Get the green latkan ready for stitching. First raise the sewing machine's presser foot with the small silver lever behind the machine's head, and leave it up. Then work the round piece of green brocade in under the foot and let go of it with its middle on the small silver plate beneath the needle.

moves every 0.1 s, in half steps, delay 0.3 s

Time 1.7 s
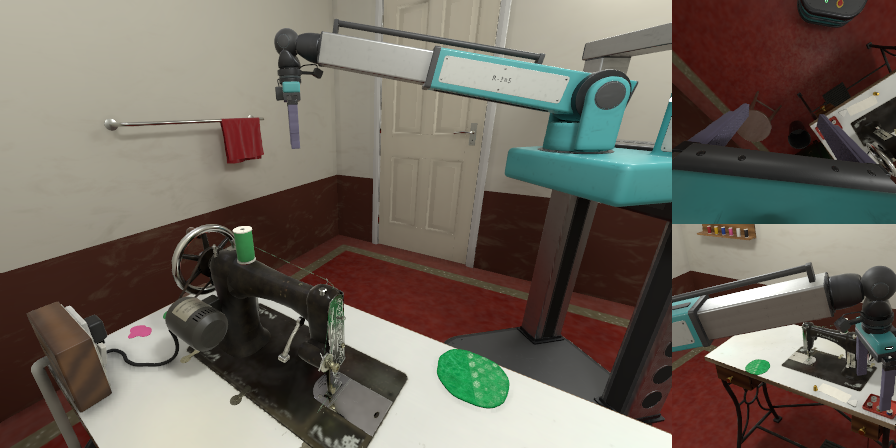C521 R468524488500600500516500401128e492460483

hold
R501500492
R504502480500498500491
R511504455500494500500
R515506431500490502483
R519508411500486502500
R522510400500486502489
R523510394498486500500
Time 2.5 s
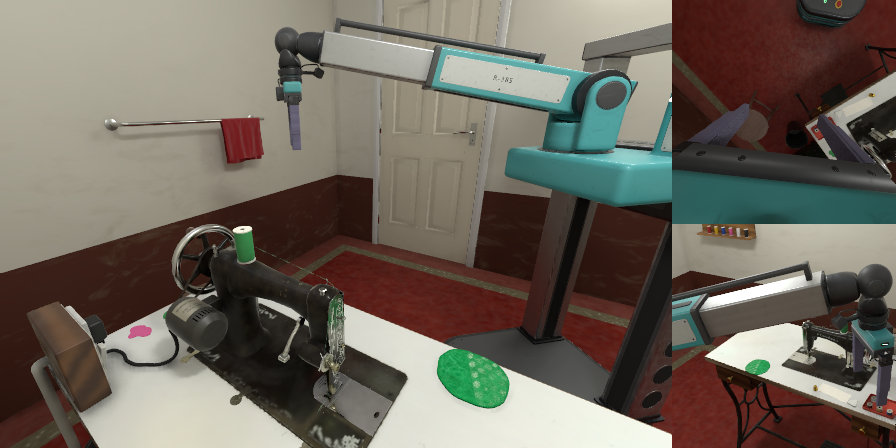C521 R469525481500600500518500402124e493460479

R521510394498484500492
R521510394498484502500
R523510394498486502492
R523510394498486502500
R522510396500484502492
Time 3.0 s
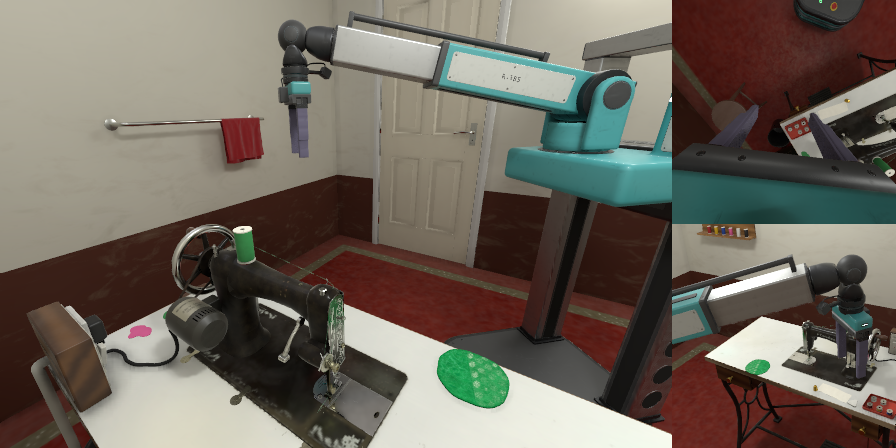C521 R475528454498600500532500405094e500463456

R520510396500484502500
R519512393498486500493
R517512393498486500500
R515514393498484502493
R513516393498484502500
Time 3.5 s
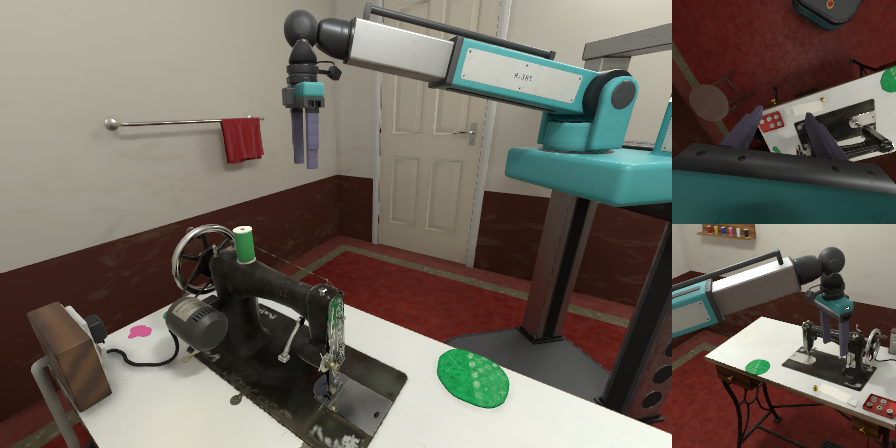C521 R481530425497600499545501411072e507465432

R509518392498486502494
R505518394498486500500
R503520394498484500495
R499520393498484502500
R497522393498486502494
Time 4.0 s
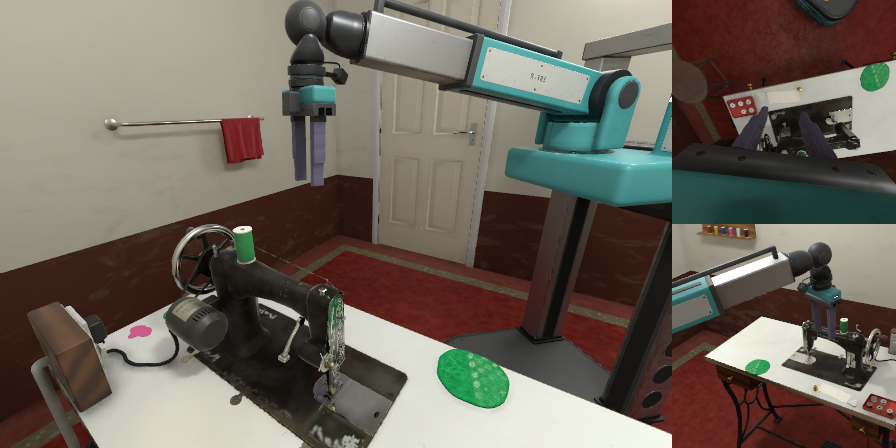C521 R485535396496600498557501418058e511469408

R494524395498486502500
R490526397498486502487
R488526396498486502500
R484528396498486502500
R484530396498486502500
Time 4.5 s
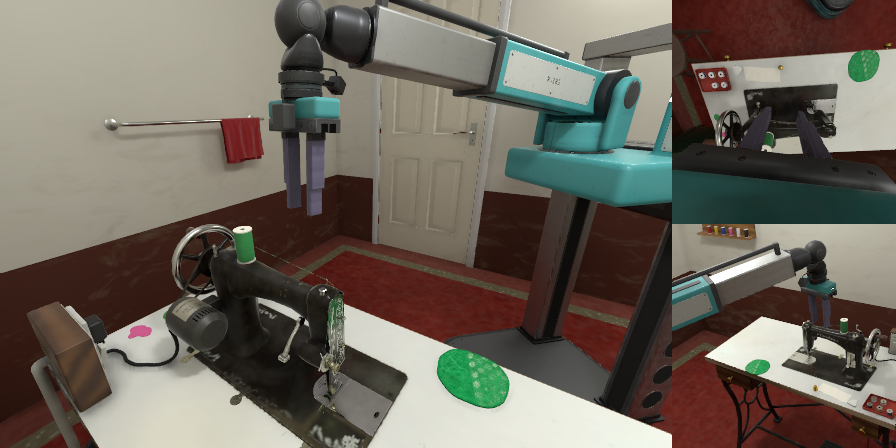C521 R485541368495600496568500426037e511474383

R482528396498486502500
R482526402498486502500
R485526410498486500500
R489520429498490500500
R491512451498494502500
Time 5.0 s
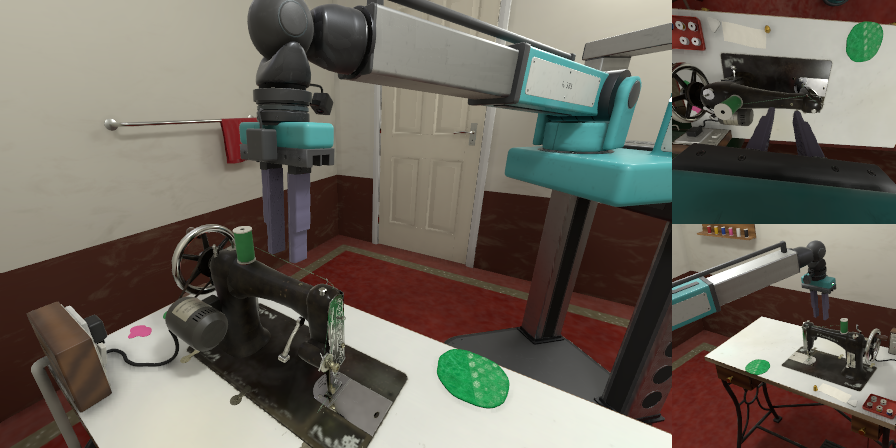C521 R481548340495600495577501436034e506480359

R497506474498496502500
hold
hold
hold
hold
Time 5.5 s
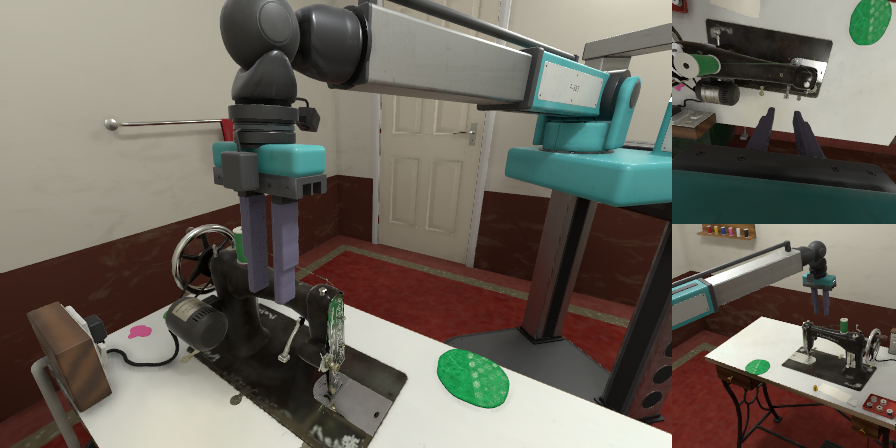C521 R479552326495600493581500441034e503484344

hold
R498500502
hold
hold
hold
R500510500
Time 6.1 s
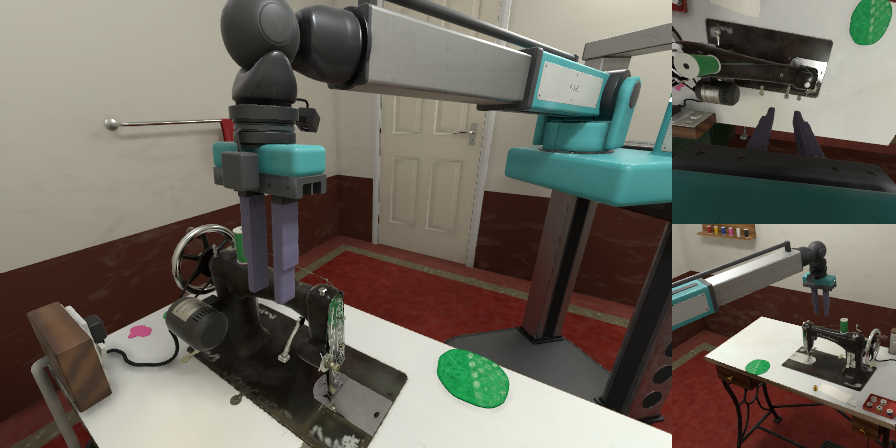C521 R478552326495600493581500441034e503484345

R502526500
R502548498
R502568498
R502578498
R502578498
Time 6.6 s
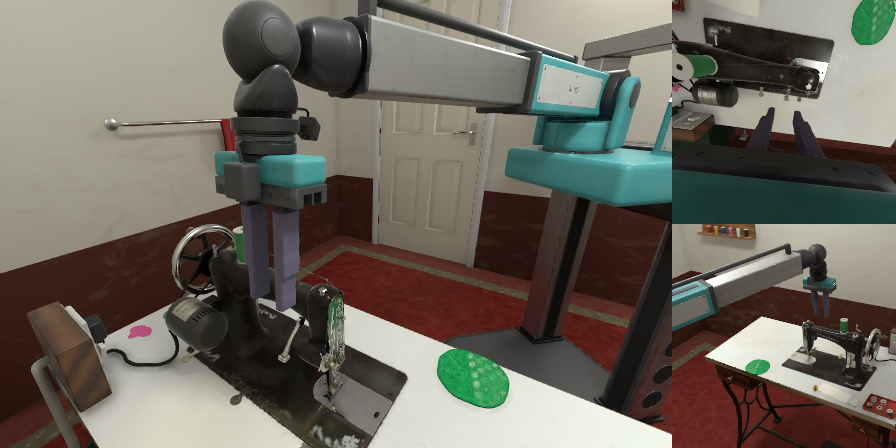C521 R479556326495600493581500441034e503487345

R502568498
R500556500
R500542500
R500528500
R500514500
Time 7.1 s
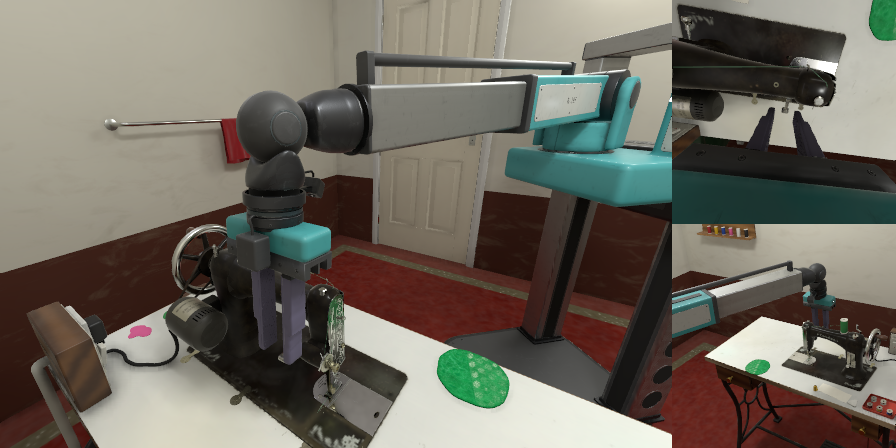C521 R479576325495600493581500441034e503504344

hold
R500500500
R500500500500500500466
hold
hold
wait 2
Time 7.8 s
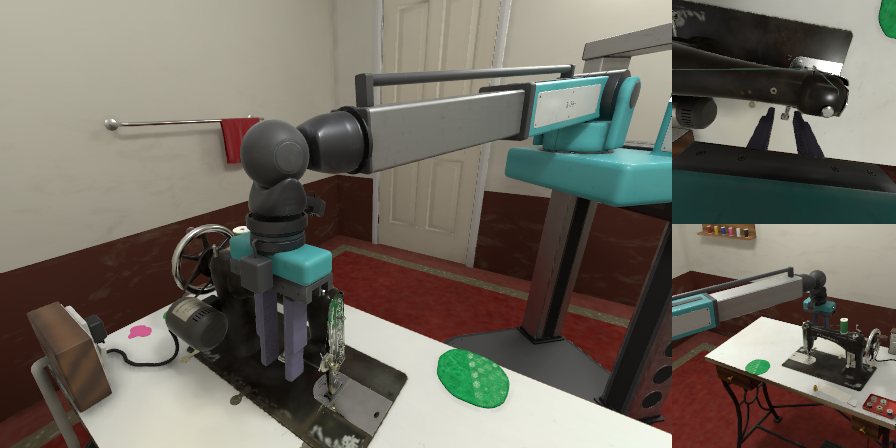C521 R479581325495600493581500441034e503510344

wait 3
R496494500
R492488495
R489478491
R487468489
R489460489
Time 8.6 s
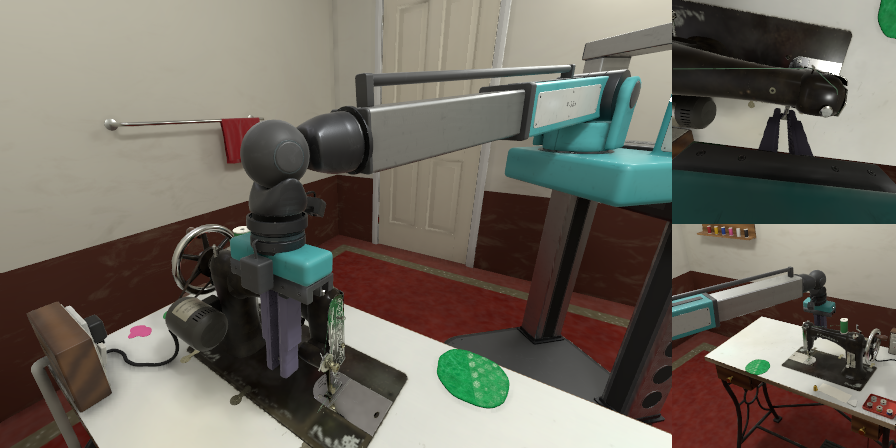C521 R479581325495600493581500441014e503510344

R493458493
R496458500
R500462504
R501468506
R503474508
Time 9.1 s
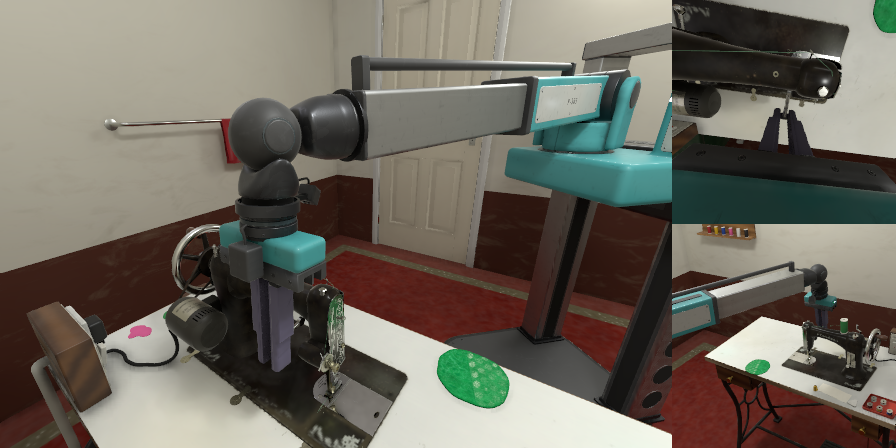C521 R478575323495600493581500441014e502504342

R501484508
hold
hold
R500498500500500500500
hold
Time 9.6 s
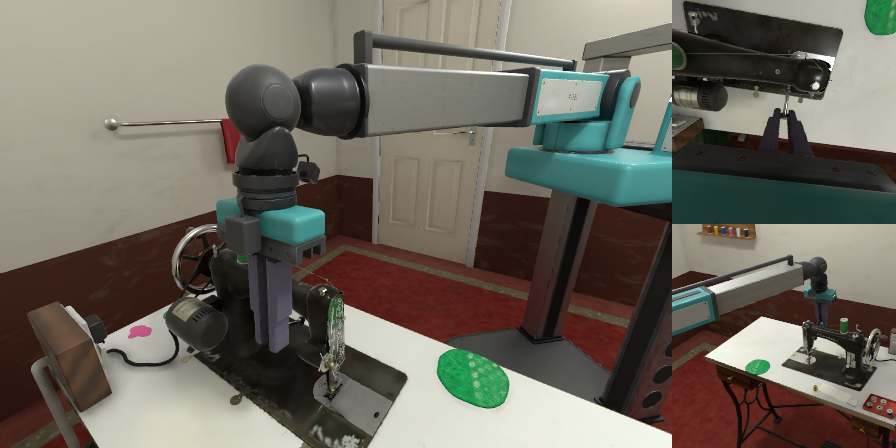C521 R478568323494600492581500441014e502498343

hold
hold
R500500500
hold
hold
hold
R500500500500500500520
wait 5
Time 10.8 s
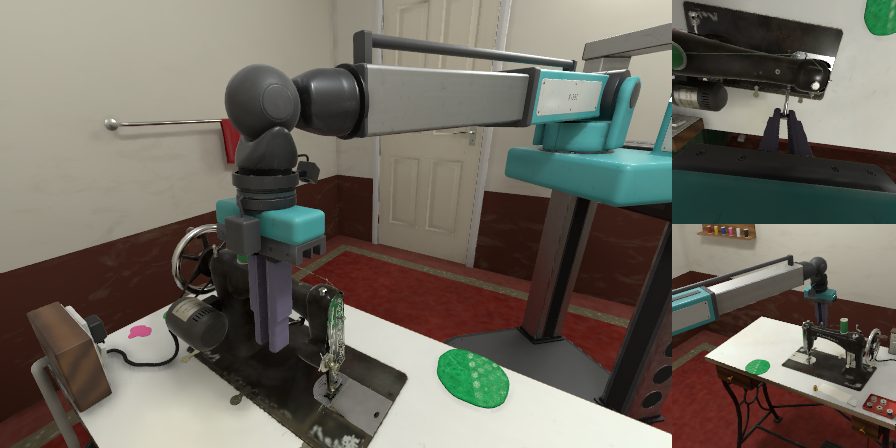C521 R478568323494600492581500441014e502499343

R500496500
R498484502502502500500
R500468500502504500500
R507450487500508500500
R521446474498514500500
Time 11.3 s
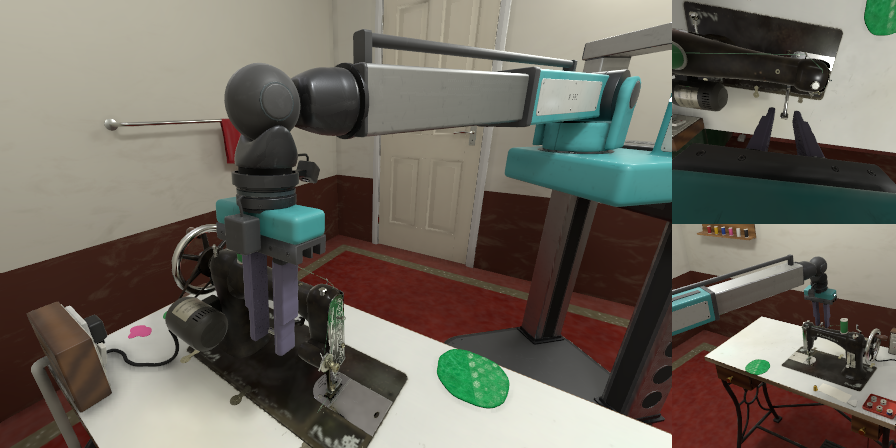C521 R478568323494600493581500441034e502498343

R550474461498518500500
R577508453498522502512
R589528457497524506500
R590534469495524508526
R587538495493524511500
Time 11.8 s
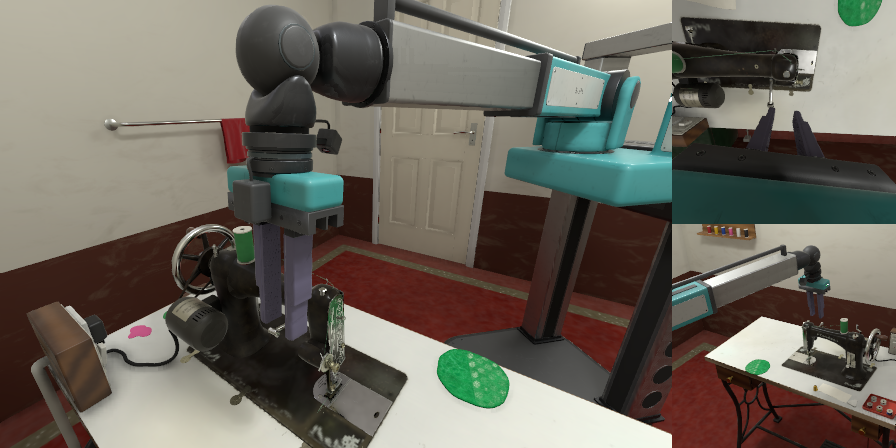C521 R485559317493600493573500432034e507490338

R581542518492524515500
R575546532492522517500
R569544537492520517500
R568546543490520519500
R572546545490522519500
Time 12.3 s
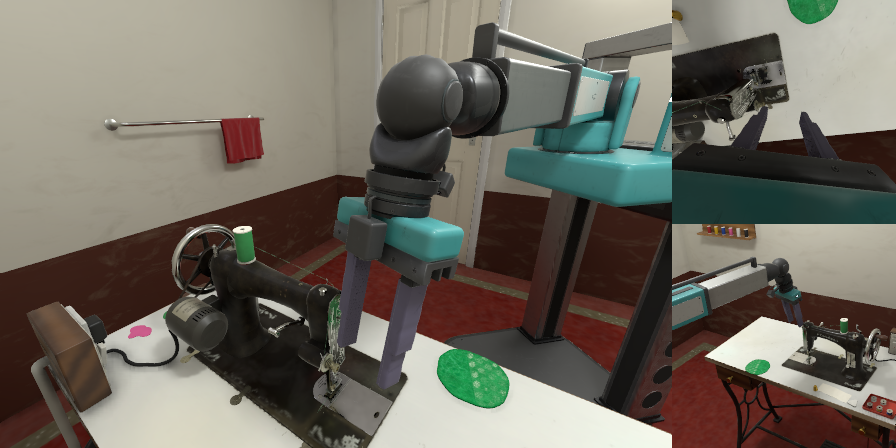C521 R508569315481598490556503417060e536499337

R576548548492522519500
R576548546492522519500
R574548548492522521500
R574546548490522521500
R570544543490522519500
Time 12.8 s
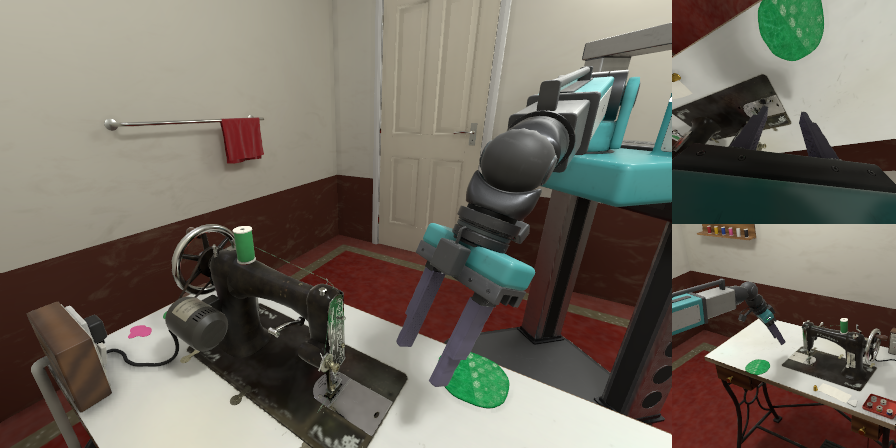C521 R527582327461591488538504408060e568513352

R564540541492520515500
R549530531495516512500
R530520521497510508500
R515510510
R506504503500502500500
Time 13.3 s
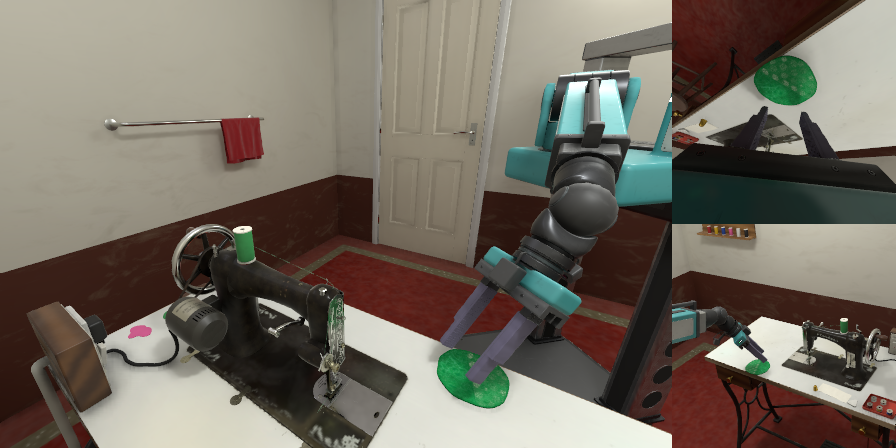C521 R546593338444582490519501402060e597528365

R500500500
hold
hold
R500502500500500504500
R500506500499500508500
R500514500499500514500
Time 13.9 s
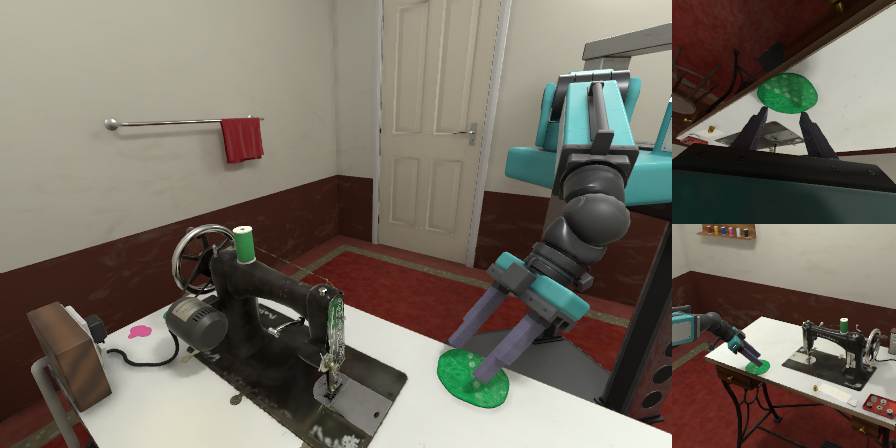C521 R549595340441580491516500401060e603531367

R500518500496500520500
R502518498496500518500
R502516498499500514500
R500514500499500508500
R500512500
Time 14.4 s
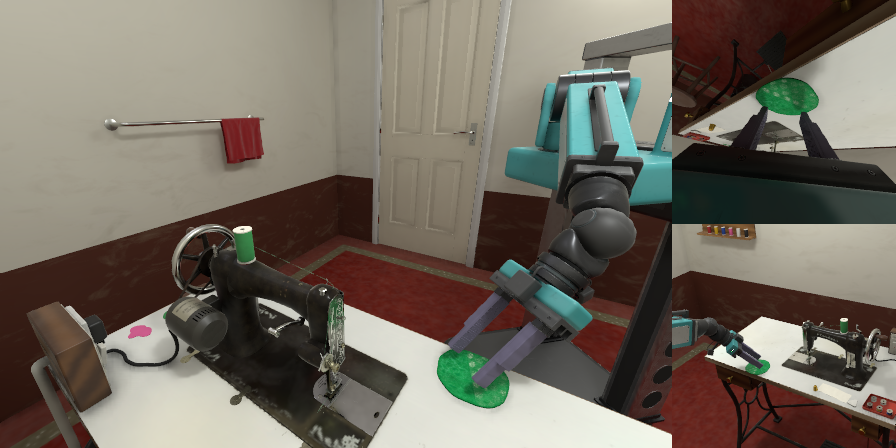C521 R549598340433574490516500401060e607537367

R500508500
hold
hold
R500502500500500500494
hold
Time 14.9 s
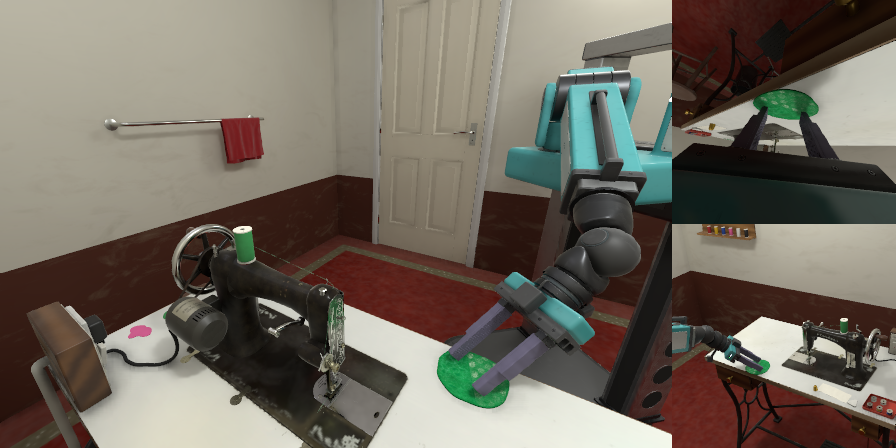C521 R549601340428569489516500401060e610542368

hold
hold
hold
hold
R498504502
R492502503500500500500
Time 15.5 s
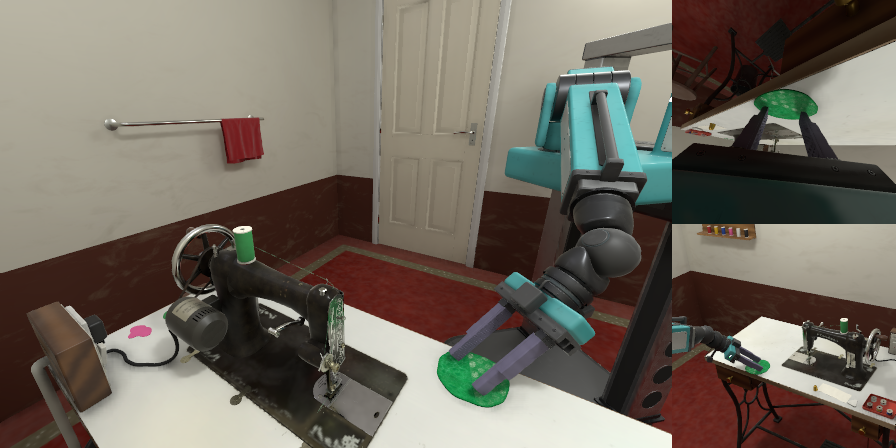C521 R549601340428569489516500401054e610542368

R481502504
R468502503
R459502504
R455502506
R453502507
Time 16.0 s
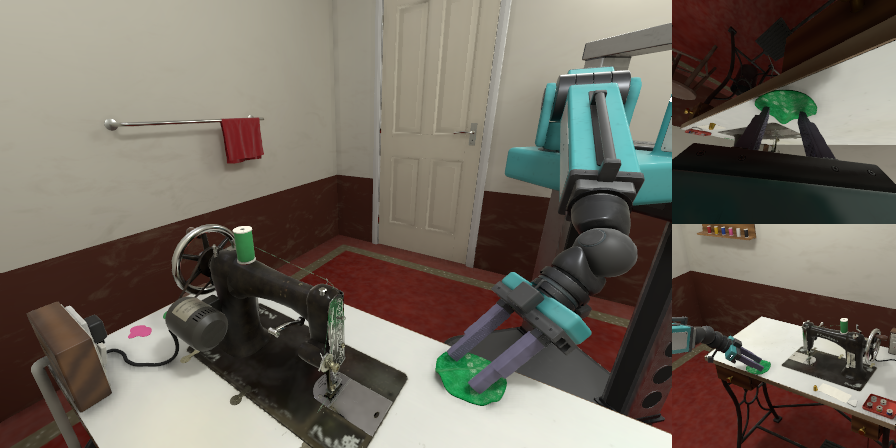C521 R547601340428568488516500401054e609542368

R455502506
R459502506
R470502503
R480502502
hold
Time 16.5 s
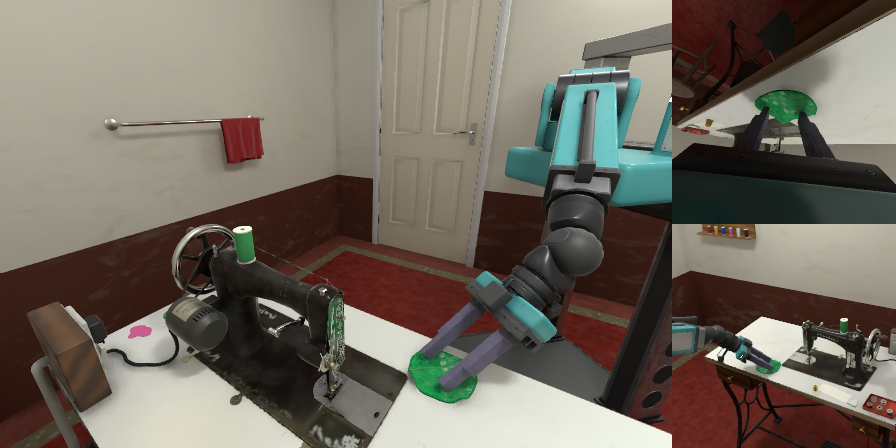C521 R536601342428569488516500401054e599543368

hold
hold
R486502499500500500507
R472502497
R462502494
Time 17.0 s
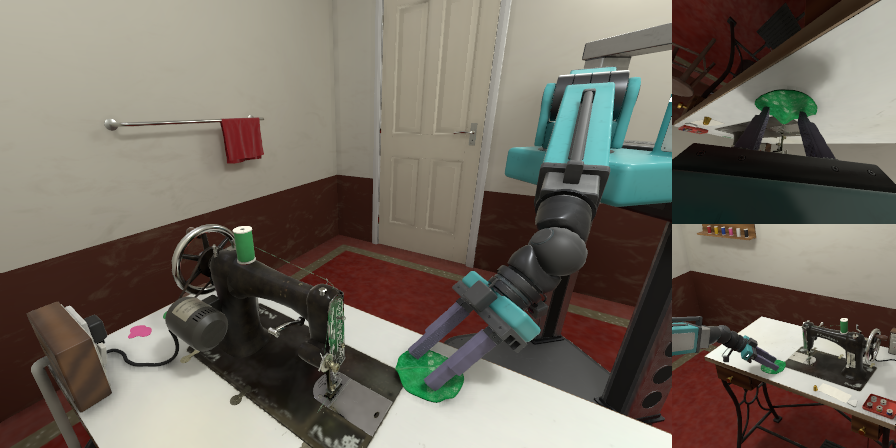C521 R532601342428568488516500401054e596543368

R456502494
R458502494
R466502497
R474500495
R480500496
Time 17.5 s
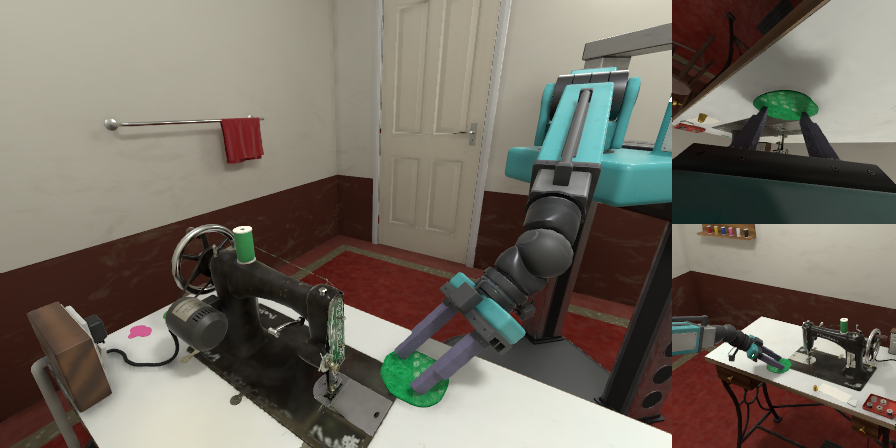C521 R525601341428568488516500401061e589543367

R482500498
R482500500
R480500502
R479502508
R472502517
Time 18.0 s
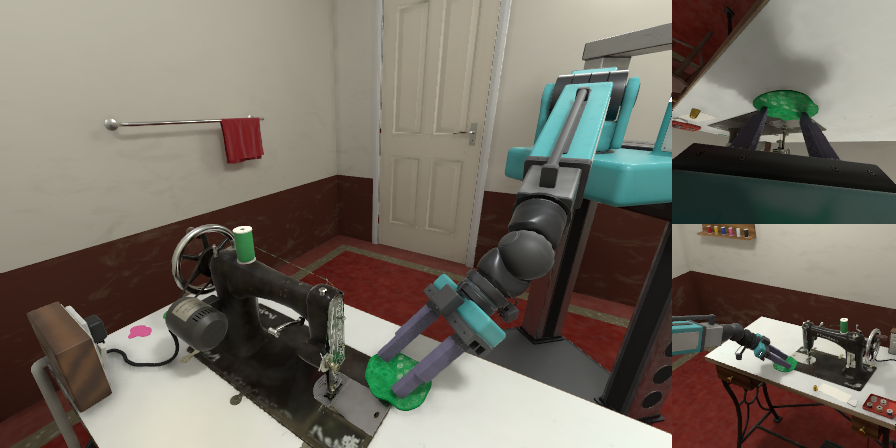C521 R518601340428568488516500401061e583543366

R464502522
R464502519500492500500
R471504511500480500500
R480504504500472500500
R488504497500470500500
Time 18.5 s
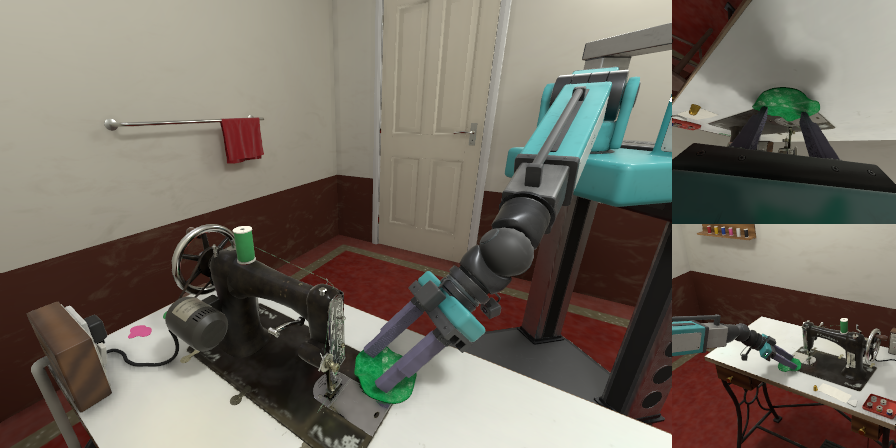C521 R511600343428568488516500401061e578543368

R493504491500468500500
R493504491500468500500
R495504493500470500500
R495504493500472500500
R495504493502474498500
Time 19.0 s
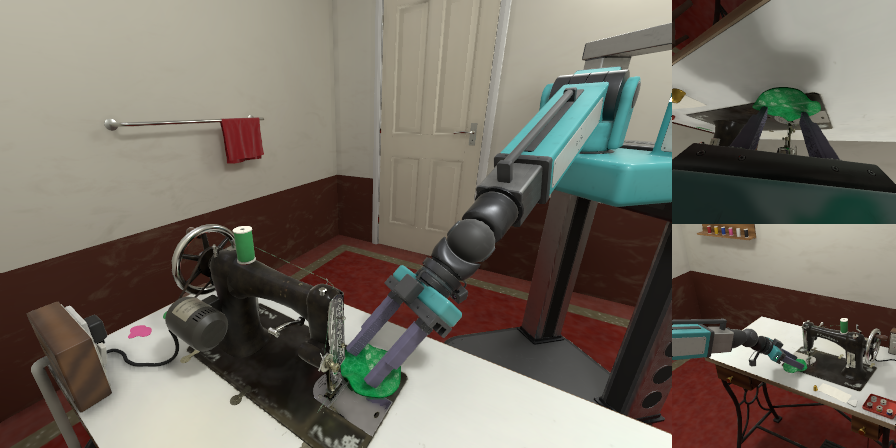C521 R507600343433568472539500408060e571543378

R495504493502474498500
R497504494500474500500
R497504494500472500500
R497504492500470500500
R497504492500474500500
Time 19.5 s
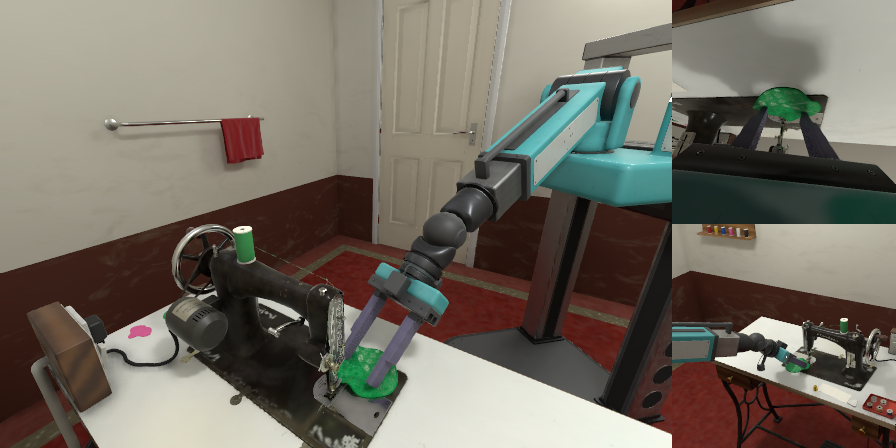C521 R505600342442568456560500420061e565543386

R497504494500480500500
R498504496502486498500
hold
R500504498500498500500
hold
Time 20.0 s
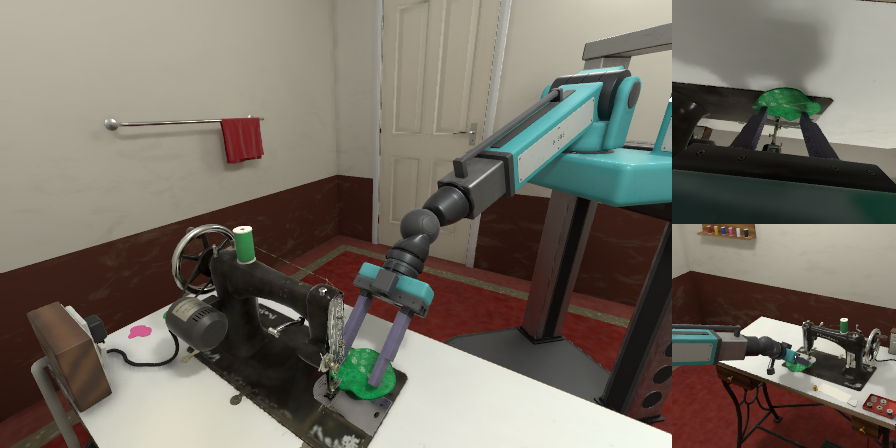C521 R504600340453568444577500436061e557544392

hold
hold
R510502497
R521502494
R529502493500506500500
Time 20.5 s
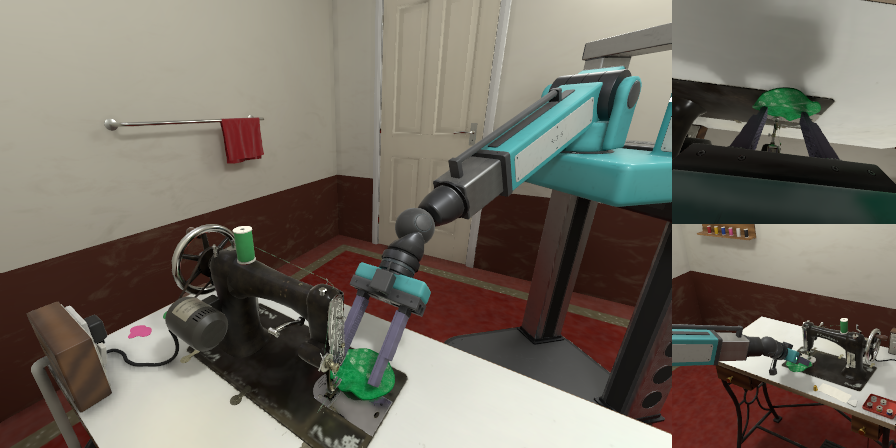C521 R504600340455568442579500438061e556544392

R531504493500512500500
R522504496502520498500
R508504499502524498500
R500504502500526500500
R500504502500526500500
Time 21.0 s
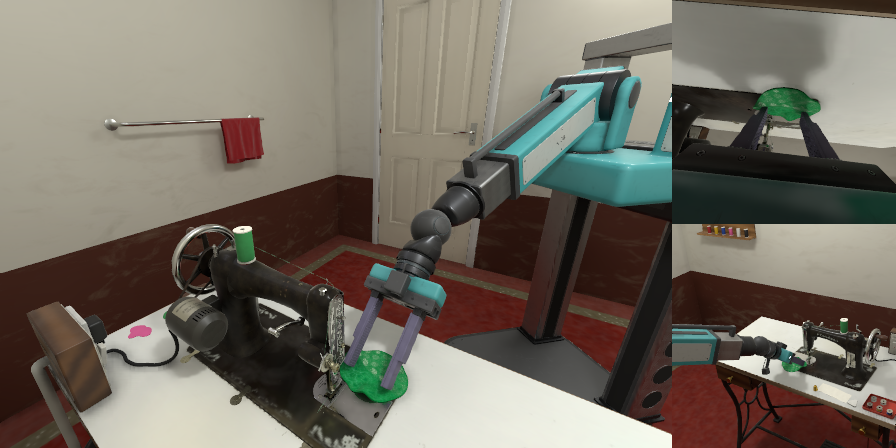C521 R510600339451568445575500433060e562544390

R500504502502526498500
R498504502502526498500
R498504502500528500500
R498504504500528500500
R500504504500532500500
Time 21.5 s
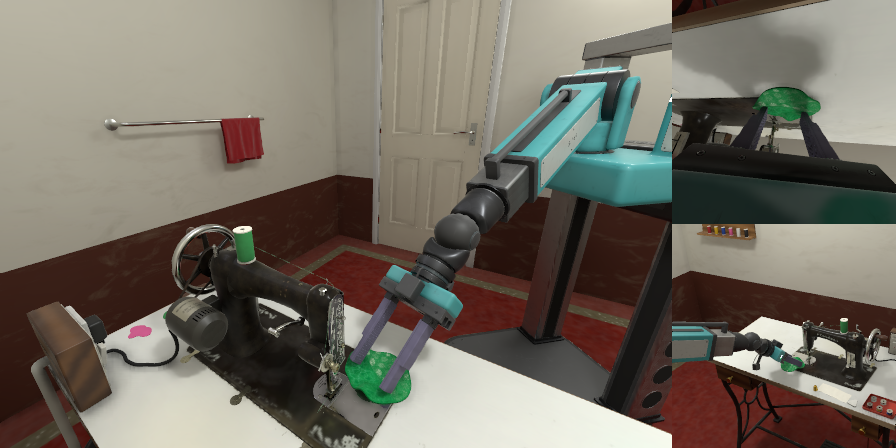C521 R510600339440568458557500418061e570543383

R497504506502534498500
R498504504502536498500
R498504504500538500500
R499504506500538500500
R499504506500536500500
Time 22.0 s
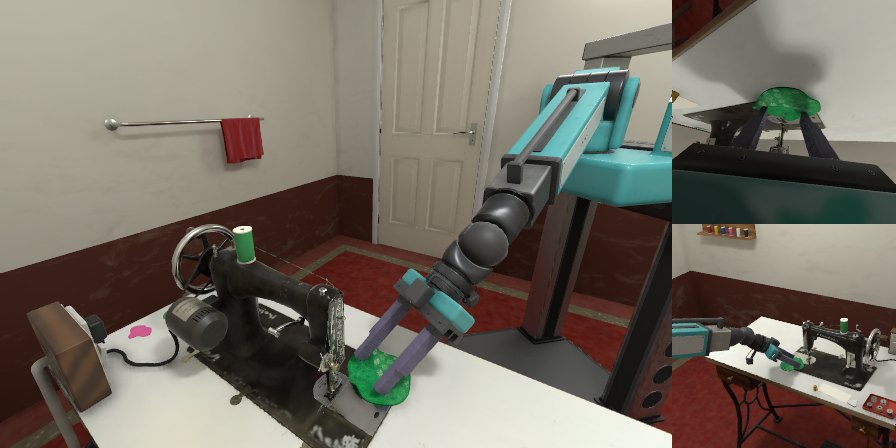C521 R510600340431568477532500405061e575543374

R500504504500536500500
R502502504500536500500
R502502504502536500500
R502502504500536498500
R502502504500538498500
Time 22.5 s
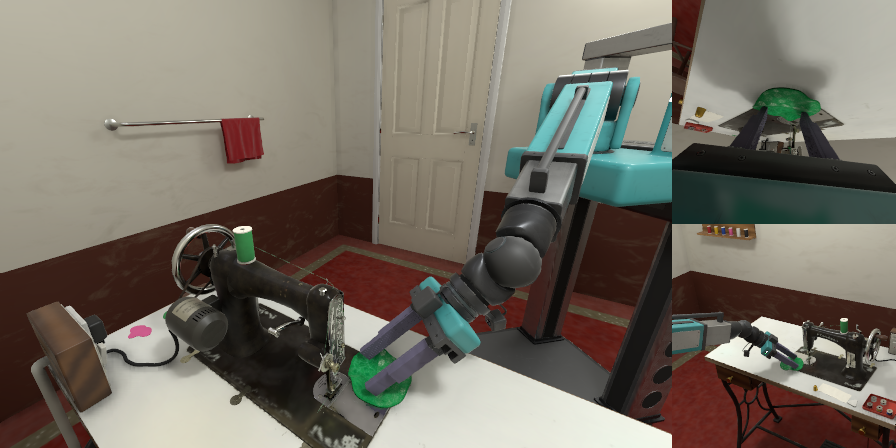C521 R510600342427568500499500400061e576544360

R502502504500538500500
R502502504500536500500
R502502504500534500500
R502502502500528500500
R502502500500520498500
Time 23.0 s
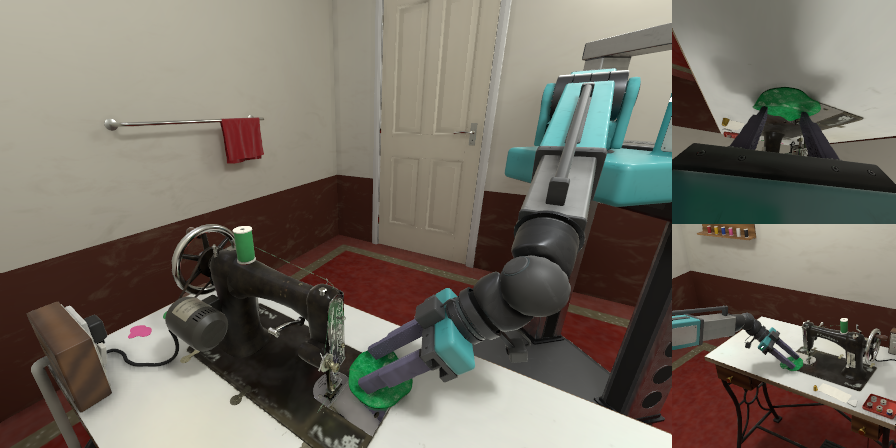C521 R510600343431568524467500406061e574545346

hold
hold
hold
R494502499500498500500
R488502499500494500500
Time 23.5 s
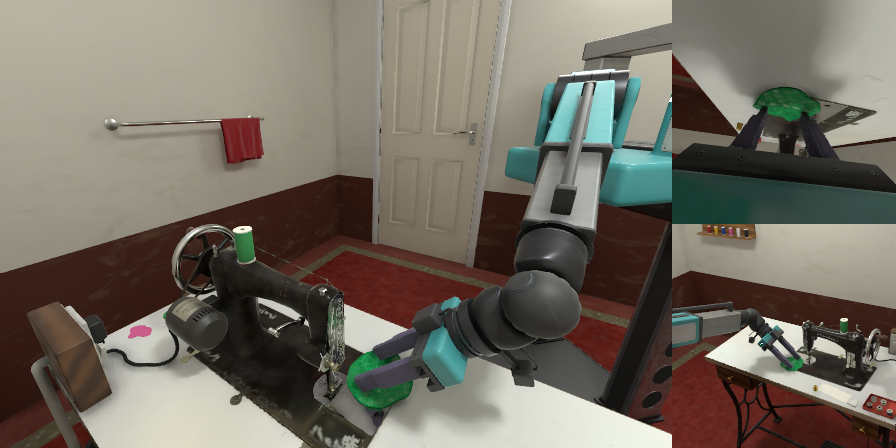C521 R510600343437568536450500413061e569545336

R486502497500484500500
R488502495500476500500
R490502495500472500500
R490502497500472500500
R486502499500474500500
R482502500500478498500
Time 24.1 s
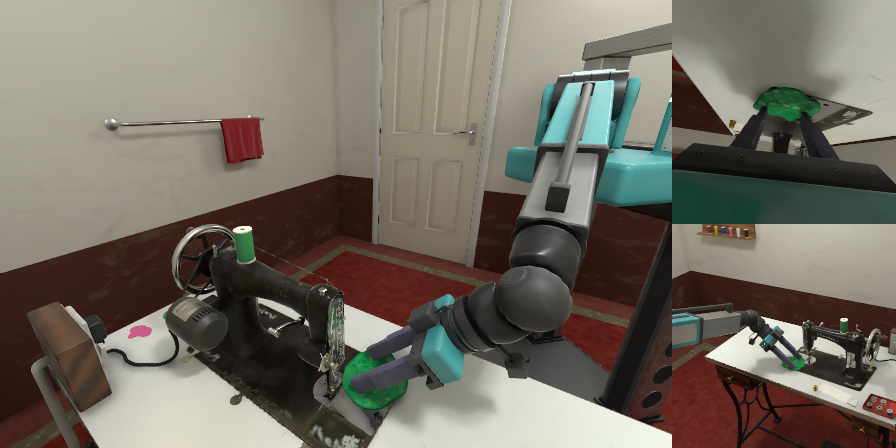C521 R508600342433568530459500409061e570545340

R482502500500484498500
R486502503500490500500
hold
hold
R498502500
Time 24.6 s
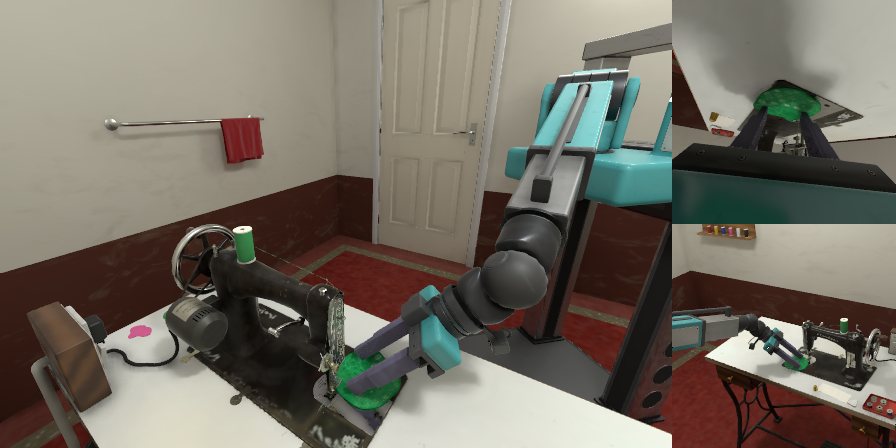C521 R504600342429568516479500402061e570544349

hold
R498502500500498500500
R498502498500492500500
R496502496500486500500
R493502491500478500500
R489502489500470498500
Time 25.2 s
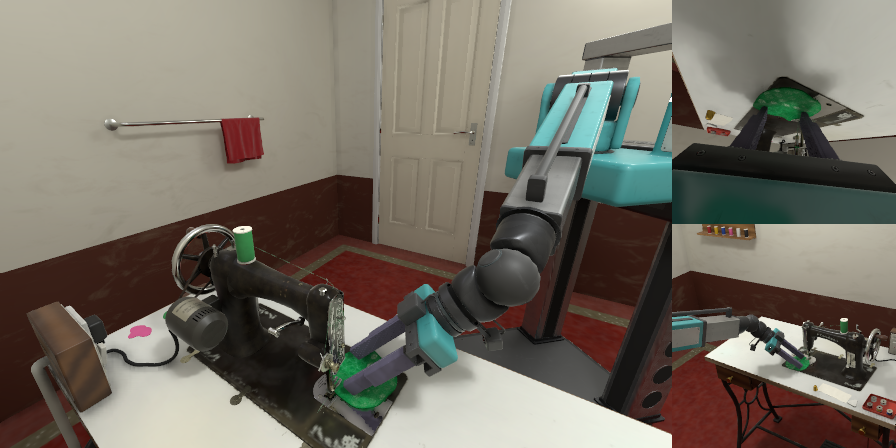C521 R503600342428568513482500402061e569544350

R487502489500468498500
R487504489500466500500
R489504487500466500500
R487504487500466500500
R485504486500466500500
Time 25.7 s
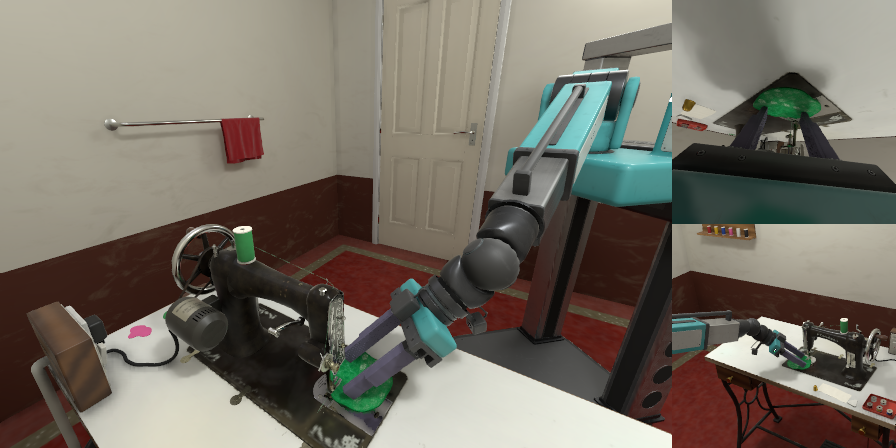C521 R501600340427568496505500400061e568544358

R483504488500468498500
R485504490500474498500
R487504493500482500500
R492502497500490500500
hold
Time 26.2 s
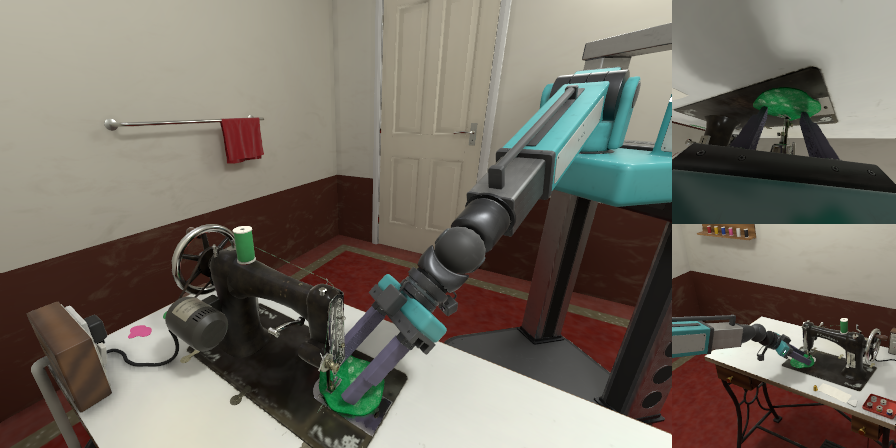C521 R498600337431568475534500406061e564544369

hold
hold
R496504498500494500500
R492504495500488500500
R488504495502480498500
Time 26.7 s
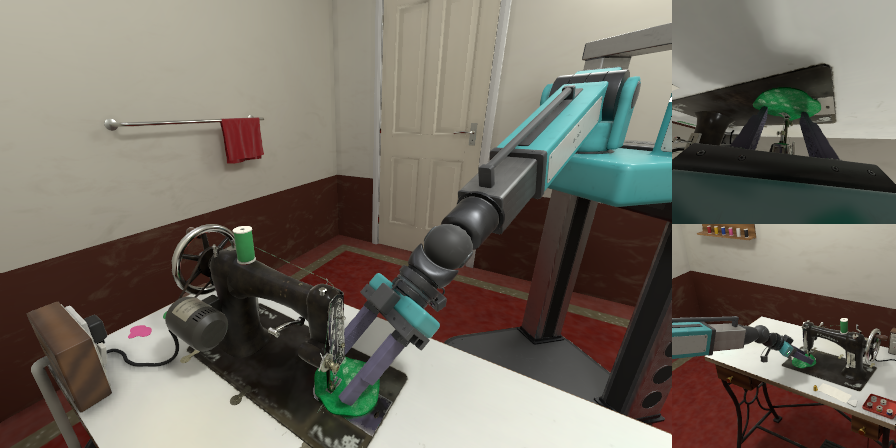C521 R496600336433568470540500409061e561544372

R482504494502476498500
R480504496500474500500
R482504496500472500500
R484504496500476500500
R488504495500482500500
